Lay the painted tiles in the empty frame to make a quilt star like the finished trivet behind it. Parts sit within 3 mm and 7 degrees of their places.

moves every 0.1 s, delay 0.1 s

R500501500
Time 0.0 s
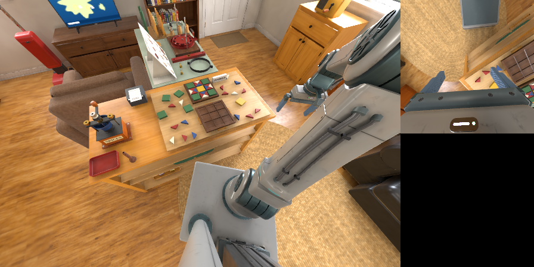C561 R605624347501600501402501519110e559523287

B495500501
B484500503
B467500507
B453500510
B443499513
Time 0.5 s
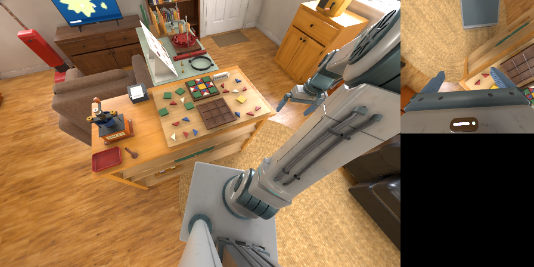C561 R605624347501600500402501519110e558523286

B439499513
B441499513
B449500509
B462500507
B478500504
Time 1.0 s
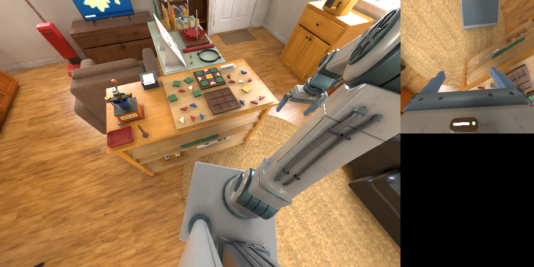C561 R605623348501600501402501519110e559523289

B493500500
B500500492
B502500481
B500500469
R501501499 B500500459
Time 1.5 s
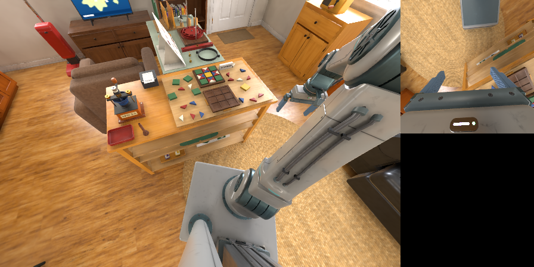C561 R605624347501600500402501519110e558523287

B499500450
R501501499 B500500443
B500500435
B500500429
B500500423
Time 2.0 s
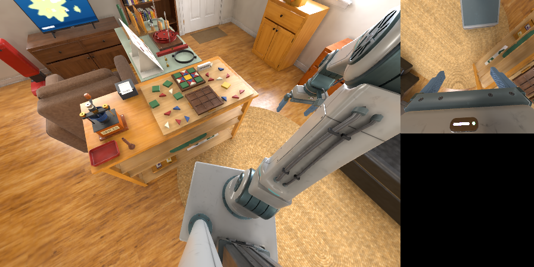C561 R605623347501600501402501519110e558523287

B500500418
B500500414
R501501500 B500500411
B500500410
B500500410
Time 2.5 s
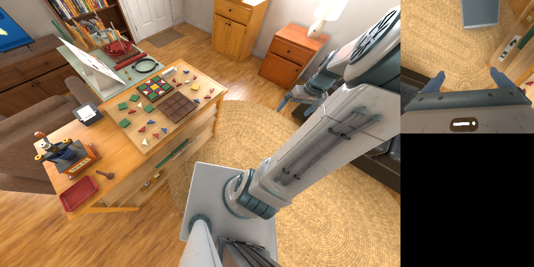C561 R606623347501600501402501519110e557523287

B500500412
B500500414
B500500418
B500500422
B500500429
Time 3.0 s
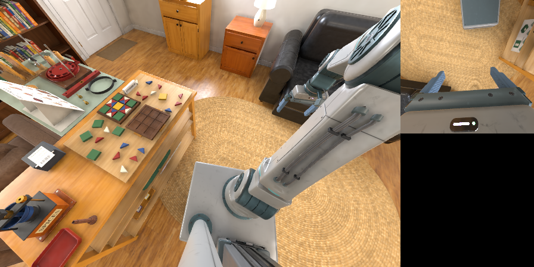C561 R606623347501600500402501519110e559523287

B500500436
R499502500 B500500444
B500500452
B500500461
B500500472
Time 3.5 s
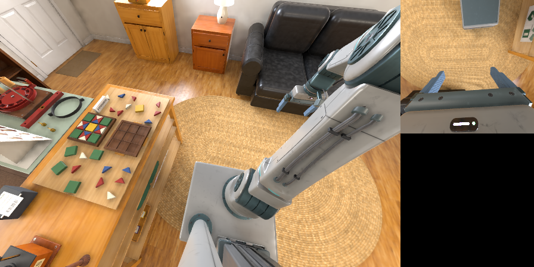C561 R605624347501600501402501519110e558523287

R499501501 B500500482
B500500492
hold
hold
hold
B501500503
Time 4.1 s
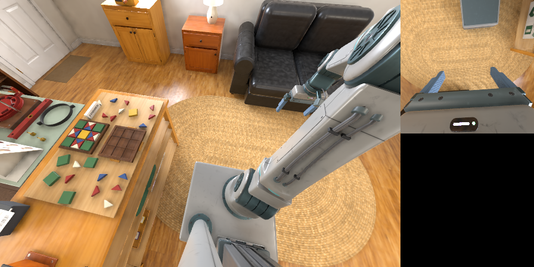C561 R605624347501600501402501519110e559523287

B504500509
B507500517
B511500525
R499501501 B513500532
B517501540
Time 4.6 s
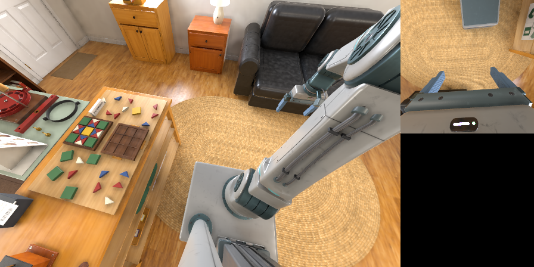C561 R605624347501600501402501519110e559523286

B519501547
B522501553
B524501557
B527502563
B530502569
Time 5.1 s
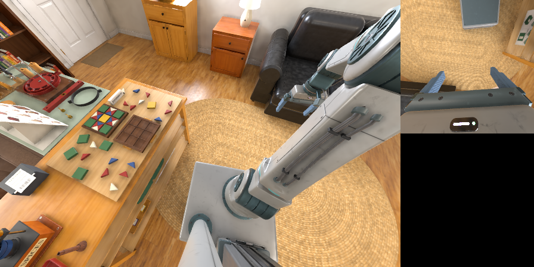C561 R605624348501600501402501519110e559523285

R499502501 B532502574
B533502577
B535503582
B536503586
B537503588
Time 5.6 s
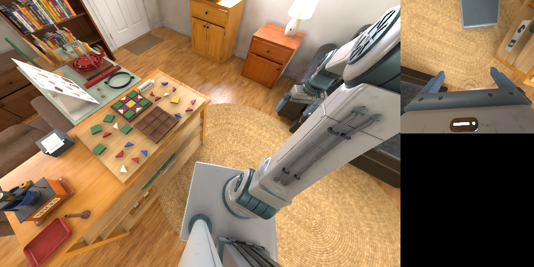C561 R605624348501600501402501519110e558523287

B538503589
B539504591
B539504593
R499501500 B539504592
B539504589
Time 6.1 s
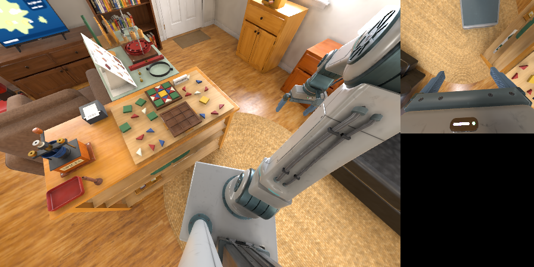C561 R605624348501600500402501519110e558523287

B539504588
B538503587
B537503584
B535503582
B534503581
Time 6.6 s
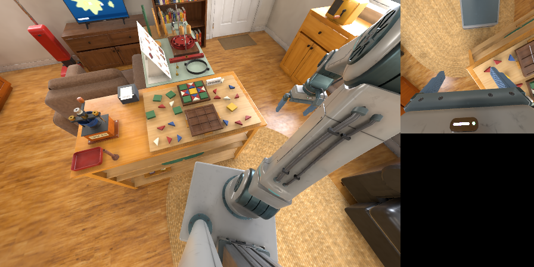C561 R605624348501600500402501519110e559523284

R500501500 B532503576
B530503570
B528503564
B525502558
B523502552
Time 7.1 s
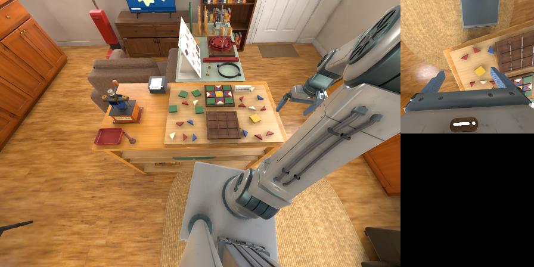C561 R605624348501600500402501519110e559523285

B520502547
B518502542
R500501500 B515502535
R501501499 B512501527
B508501520
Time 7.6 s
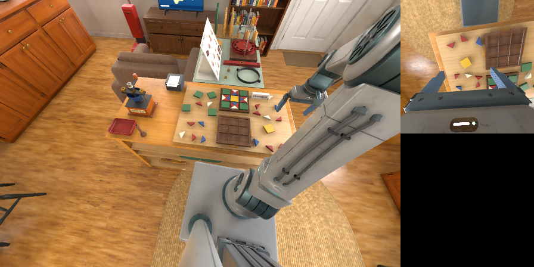C561 R605624348501600500402501519110e559523286

B505501513
R501501499
hold
hold
hold
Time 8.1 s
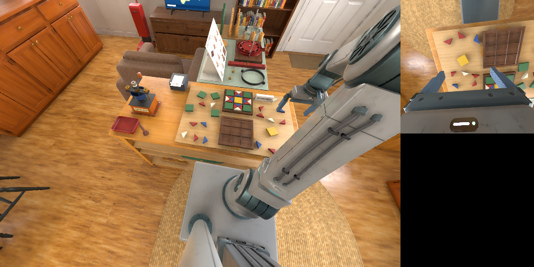C561 R605624347501600500402501519110e559523287

hold
R502516502500496500460 B500500500
R504531504500493500460
R507544507500490500468
R509548509500489500500
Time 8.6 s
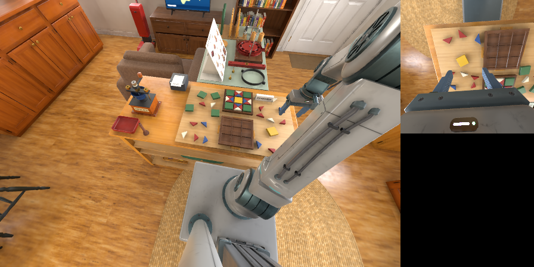C561 R606631348501600500401501513067e561524290

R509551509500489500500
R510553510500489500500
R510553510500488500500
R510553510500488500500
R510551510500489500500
